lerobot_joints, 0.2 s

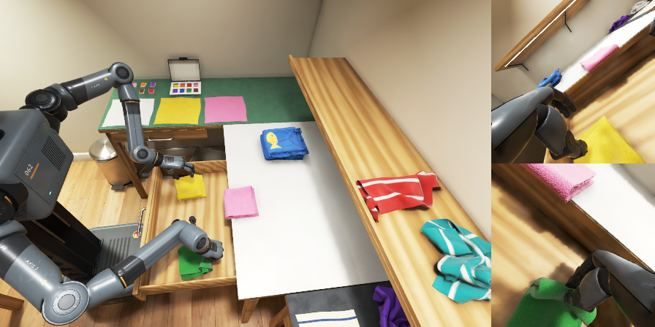R joints 43 51 -60 88 53 -65 47, 604 -230 726, -35 2 -94, 94 -2 -35, 2, tips 16 32 124, 24 49 125, 6 50 124, -14 43 56. L joints 76 64 -120 125 -6 -66 125, 519 127 801, 31 0 -95, -95 1 -31, 56, tips 17 -10 123, 27 -83 124, 6 -82 125, -13 -40 66. Torso joints 602. Base. Camera 656 -577 1721, 14 62 -77, 99 -15 5
{"right_j1.pos": 43.1, "right_j2.pos": 50.9, "right_j3.pos": -59.5, "right_j4.pos": 87.6, "right_j5.pos": 53.4, "right_j6.pos": -64.7, "right_j7.pos": 47.5, "right_grip.pos": 2, "right_thumb_x.pos": 15.7, "right_thumb_y.pos": 31.7, "right_thumb_z.pos": 124.2, "right_index_x.pos": 23.7, "right_index_y.pos": 49.3, "right_index_z.pos": 124.6, "right_middle_x.pos": 5.6, "right_middle_y.pos": 50.2, "right_middle_z.pos": 124.3, "right_ring_x.pos": -13.5, "right_ring_y.pos": 42.6, "right_ring_z.pos": 56.3, "left_j1.pos": 76.4, "left_j2.pos": 63.9, "left_j3.pos": -119.6, "left_j4.pos": 124.9, "left_j5.pos": -6.1, "left_j6.pos": -65.6, "left_j7.pos": 125.2, "left_grip.pos": 58, "left_thumb_x.pos": 16.5, "left_thumb_y.pos": -10.5, "left_thumb_z.pos": 123.3, "left_index_x.pos": 26.9, "left_index_y.pos": -83.0, "left_index_z.pos": 124.2, "left_middle_x.pos": 5.6, "left_middle_y.pos": -82.3, "left_middle_z.pos": 125.0, "left_ring_x.pos": -13.1, "left_ring_y.pos": -40.0, "left_ring_z.pos": 66.4, "t1.pos": 601.9, "forward.pos": 0.0, "left.pos": 0.0, "turn_left.pos": 0.0}

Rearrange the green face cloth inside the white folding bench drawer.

{"right_j1.pos": 43.0, "right_j2.pos": 49.7, "right_j3.pos": -60.0, "right_j4.pos": 85.5, "right_j5.pos": 52.6, "right_j6.pos": -63.3, "right_j7.pos": 47.1, "right_grip.pos": 0, "right_thumb_x.pos": 22.6, "right_thumb_y.pos": 74.6, "right_thumb_z.pos": 103.1, "right_index_x.pos": 21.8, "right_index_y.pos": 28.4, "right_index_z.pos": 114.2, "right_middle_x.pos": 5.6, "right_middle_y.pos": 32.0, "right_middle_z.pos": 113.4, "right_ring_x.pos": -13.3, "right_ring_y.pos": 41.9, "right_ring_z.pos": 57.0, "left_j1.pos": 76.4, "left_j2.pos": 63.9, "left_j3.pos": -119.7, "left_j4.pos": 124.9, "left_j5.pos": -6.1, "left_j6.pos": -65.6, "left_j7.pos": 125.2, "left_grip.pos": 58, "left_thumb_x.pos": 16.4, "left_thumb_y.pos": -10.8, "left_thumb_z.pos": 123.0, "left_index_x.pos": 26.6, "left_index_y.pos": -83.7, "left_index_z.pos": 123.9, "left_middle_x.pos": 5.6, "left_middle_y.pos": -82.2, "left_middle_z.pos": 125.0, "left_ring_x.pos": -13.3, "left_ring_y.pos": -40.3, "left_ring_z.pos": 65.8, "t1.pos": 601.9, "forward.pos": 0.0, "left.pos": 0.0, "turn_left.pos": 0.0}
